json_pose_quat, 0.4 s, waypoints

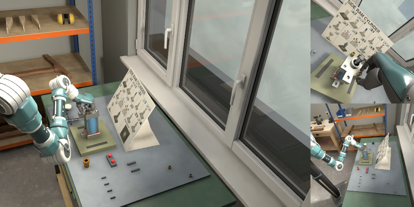R 523 -120 1001, 4 -3 -100, 77 -64 5, 10, tips 15 29 125, 15 65 126, 7 44 74, -10 40 66, -21 39 60. Base. Camera -525 -883 1920, 77 30 -56, 40 -92 6
{"arm": {"position": [0.523, -0.120, 1.001], "rotation": [0.024, 0.906, 0.423, 0.013], "gripper": 0.010, "thumb": [0.015, 0.029, 0.125], "index": [0.015, 0.065, 0.126], "middle": [0.007, 0.044, 0.074], "ring": [-0.010, 0.040, 0.066], "little": [-0.021, 0.039, 0.060]}, "base": [0.000, 0.000, 0.000]}

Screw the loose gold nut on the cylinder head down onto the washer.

{"arm": {"position": [0.523, -0.119, 1.001], "rotation": [0.024, 0.905, 0.424, 0.013], "gripper": 0.003, "thumb": [0.015, 0.035, 0.125], "index": [0.016, 0.059, 0.126], "middle": [0.007, 0.044, 0.073], "little": [-0.022, 0.039, 0.059]}}
